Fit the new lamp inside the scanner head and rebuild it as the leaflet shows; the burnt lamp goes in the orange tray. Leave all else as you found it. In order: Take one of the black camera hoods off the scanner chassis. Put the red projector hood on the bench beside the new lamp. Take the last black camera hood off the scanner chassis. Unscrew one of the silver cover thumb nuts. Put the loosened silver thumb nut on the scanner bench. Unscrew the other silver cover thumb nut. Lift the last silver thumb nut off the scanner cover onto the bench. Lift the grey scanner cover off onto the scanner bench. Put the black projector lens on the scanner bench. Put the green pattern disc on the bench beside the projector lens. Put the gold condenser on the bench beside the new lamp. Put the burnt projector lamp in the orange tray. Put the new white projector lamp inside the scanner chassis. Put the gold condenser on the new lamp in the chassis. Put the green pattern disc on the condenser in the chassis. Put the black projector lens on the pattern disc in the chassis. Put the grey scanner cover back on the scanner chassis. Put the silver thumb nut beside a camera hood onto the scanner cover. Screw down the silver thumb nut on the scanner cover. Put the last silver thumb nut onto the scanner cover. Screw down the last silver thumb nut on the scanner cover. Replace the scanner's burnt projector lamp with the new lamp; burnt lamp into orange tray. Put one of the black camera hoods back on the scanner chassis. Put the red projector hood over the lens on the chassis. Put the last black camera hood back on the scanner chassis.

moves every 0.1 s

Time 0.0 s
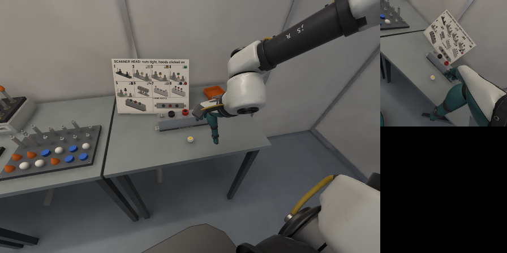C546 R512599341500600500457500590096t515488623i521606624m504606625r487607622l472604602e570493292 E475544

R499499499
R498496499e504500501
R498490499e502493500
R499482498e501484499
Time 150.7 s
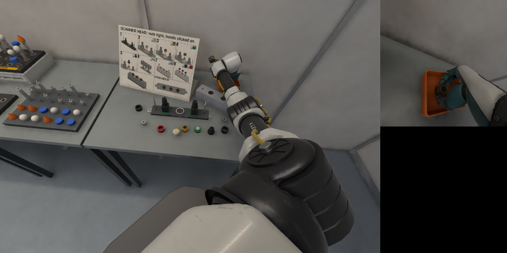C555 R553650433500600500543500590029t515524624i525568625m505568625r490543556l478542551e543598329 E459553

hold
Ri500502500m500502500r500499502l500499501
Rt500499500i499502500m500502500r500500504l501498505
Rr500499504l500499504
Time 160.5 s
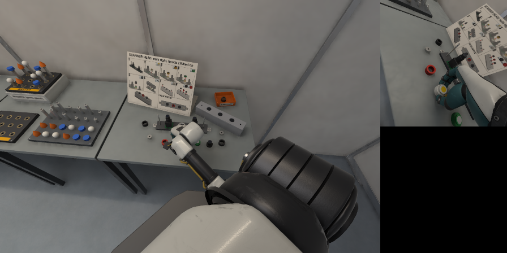C553 R481671354500600500449500586025t515526624i524567625m506566626r490540561l479539555e538635268 E459553

R503482536500518500500
R504488544500521500500r500501497l500501498
R504494547500522500500
R504499546500521499500t501516496i499492498
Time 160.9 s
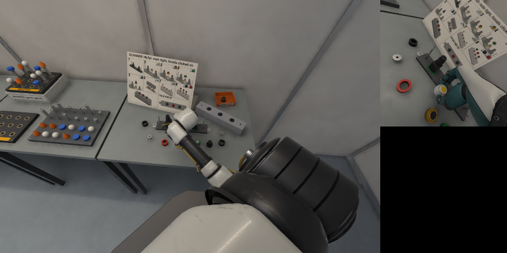C553 R483666371499600500475500597025t515526624i524567625m506566626r490541557l479540552e532633282 E459553

R503503538501516499500m500491497r499501499l500501499
R501507523501510500500
R501508510501505500500r500501499l500501499
R500505502
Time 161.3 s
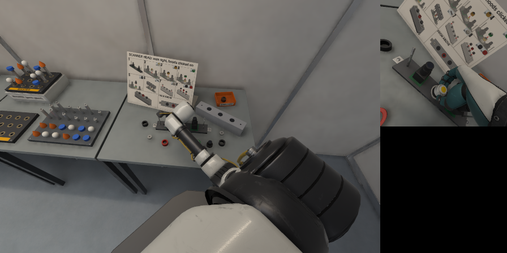C553 R484669382500600500492500600025t515526624i524566625m506566626r490542557l478541551e528631290 E459553

hold
hold
R500499499
hold
hold
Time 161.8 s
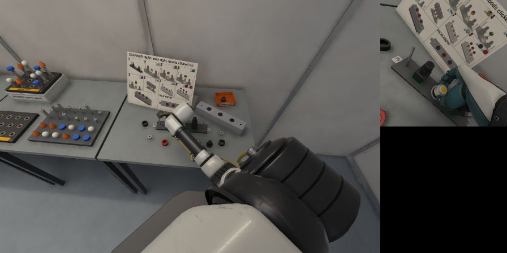C553 R484670383500600500492500600025t515526624i524566625m506566626r490542556l478542551e527631290 E459553

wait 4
R500498498
hold
R500498499
hold
hold
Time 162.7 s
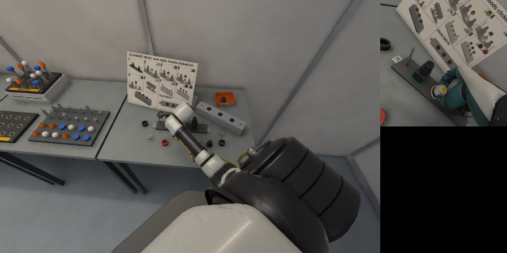C553 R484670383500600500492500600025t515526624i524566625m506566626r490542556l478542551e527631290 E459553

R499501499
R499504498
R499505498
R499505499
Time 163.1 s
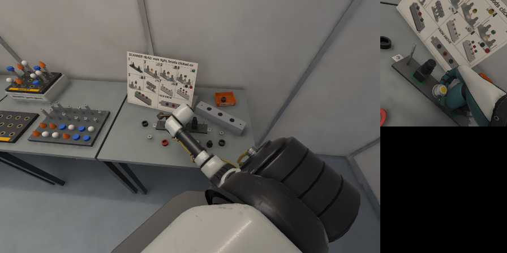C553 R484672382500600500492500600025t515526624i524566625m506566626r490542556l478542551e527632289 E459553

R499504499
R500503499t502517495m500492497r499501499
R500503499
hold
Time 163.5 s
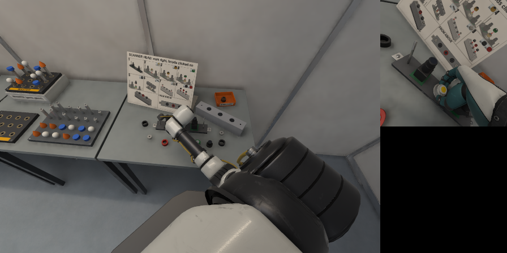C553 R484674382500600500492500600025t515526624i524566625m507565625r490543556l478542551e527632289 E459553

R499500499
hold
Rt501513497i499494499m500494499
Rt500504499i500498499m500498499
Rt500499500i500501500m500501500
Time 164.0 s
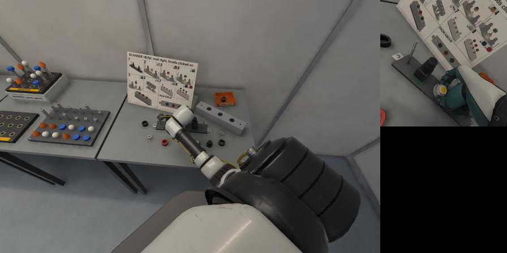C553 R484674382500600500492500600026t515525624i524566625m507566625r490543556l478542551e527632289 E459553

Rt500497500i500503500m500503500
Rt500496500i500505500m500505500
Rt500492500i500508500m500511500r500499504l500499504
Rt500495500m500512501r500499503l500499503
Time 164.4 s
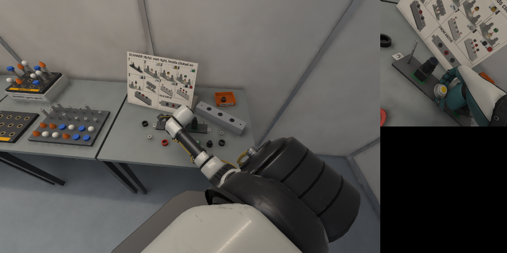C553 R484674382500600500492500600040t515519624i524573625m506573625r490542558l478541553e527632289 E459553

Rm500510501r500498506l501498506
Rm500501500l501499503
Rm500498500l500500503
Rm500497500r500500502l500500502
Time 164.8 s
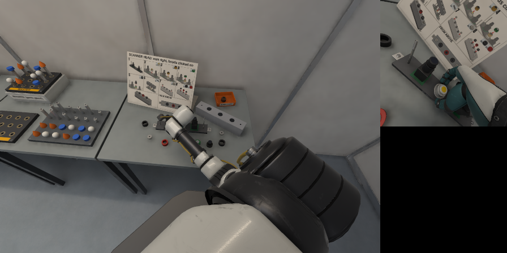C553 R484674382500600500492500600044t515518624i524576625m506577625r490540563l478540557e527632289 E459553

R500497499r500500502l501499502
R500494499r500500502l501500501
R500481498500497500500r500500502l501500501
R500467496500495500500l500500501
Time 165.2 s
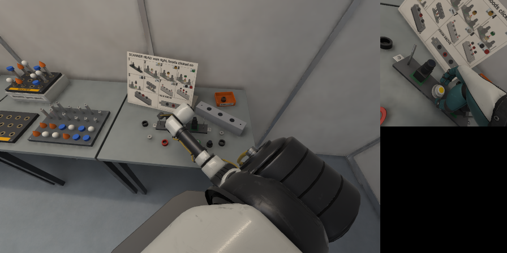C553 R484669382500600500489500599043t515518624i524576625m506576625r490540565l479539559e528632289 E459553

R501461490500492500500
R504463483500490500500
R507476473500489500500
R508491465499489500500
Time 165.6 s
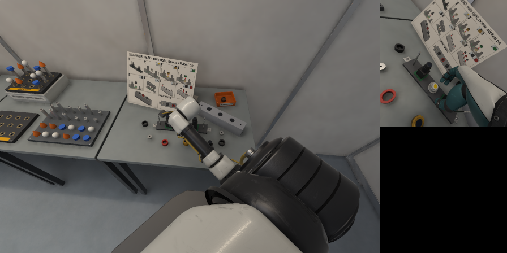C553 R486657374500600501475499597043t515518624i524576625m506576625r490540566l478539560e535631288 E459553

R510509459499488500500
R510521459500487500500
R509526465500489500500
R505522476499493500500
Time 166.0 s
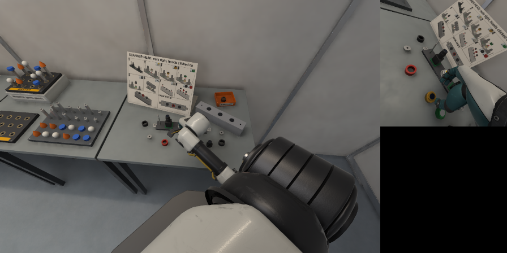C553 R490665359500600501460499592043t515518624i524576625m506576625r490540566l478539560e547632275 E459553

R502514488499496500500
R500506497
hold
R499500500
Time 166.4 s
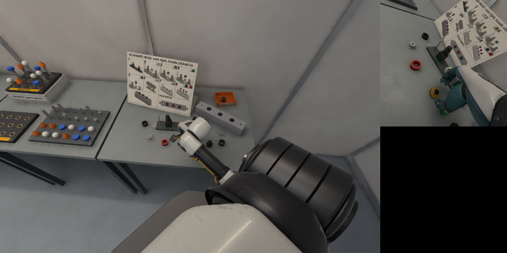C553 R491669357500600500458500591043t515518624i524576625m506576625r490540566l478539560e549632272 E459553

hold
hold
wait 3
R498499501
hold
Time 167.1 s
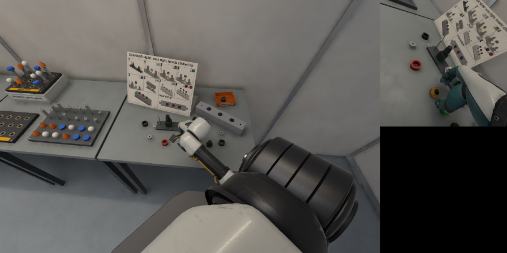C553 R491669357500600500458500591043t515518624i524576625m506576625r490540566l478539560e548632272 E459553

hold
hold
R499508499
R499517500
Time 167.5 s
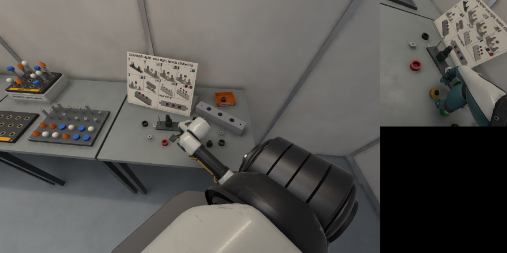C553 R490670357500600500458500591043t515518624i524576625m506576625r490540566l478539560e548632272 E459553

R499521500
R499519500
R499512499
R500505499
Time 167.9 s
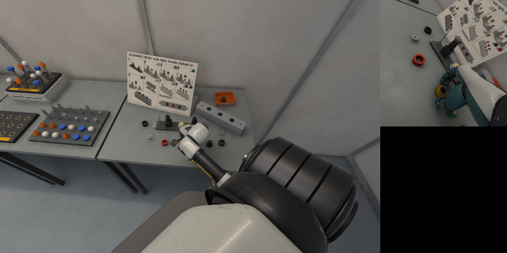C553 R490678357500600500458500591043t515518624i524576625m506576625r490540566l478539560e547633270 E459553

hold
hold
R499499500
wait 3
Rt500505500i500495500m500495500
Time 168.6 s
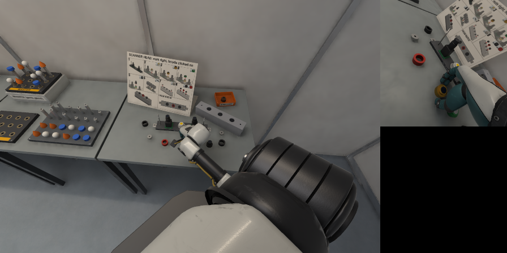C553 R491678357500600500458500591043t515518624i524575625m506576625r490540566l478539560e547633270 E459553

hold
Rt500505500i500495500m500495500
Rt500504500i500495500m500495500
Rt500504500i500495500m500495500
